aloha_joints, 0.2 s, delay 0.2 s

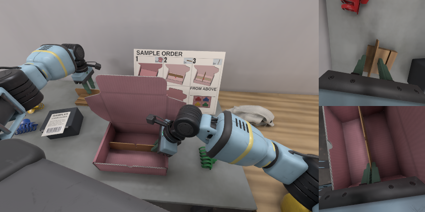R joints 88 10 -80 99 74 -72 -20, 390 117 870, -11 46 -88, 97 24 0, 2. L joints 104 47 -79 35 84 -85 -90, 594 574 889, 1 -1 -100, -97 -23 -1, 35. Torso joints 429. Base. Head 19 46. Camera 178 26 1340, 66 22 -72, 32 -95 0
[1.809, 0.826, -1.387, 0.604, 1.468, -1.490, -1.571, 0.31, 1.538, 0.174, -1.399, 1.727, 1.299, -1.252, -0.352, 0.02, 0.429, 0.000, 0.000, 0.000, 0.329, 0.801]

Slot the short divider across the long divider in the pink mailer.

[1.791, 0.808, -1.436, 0.571, 1.512, -1.440, -1.585, 0.31, 1.538, 0.173, -1.401, 1.724, 1.297, -1.254, -0.351, 0.00, 0.429, 0.000, 0.000, 0.000, 0.329, 0.801]
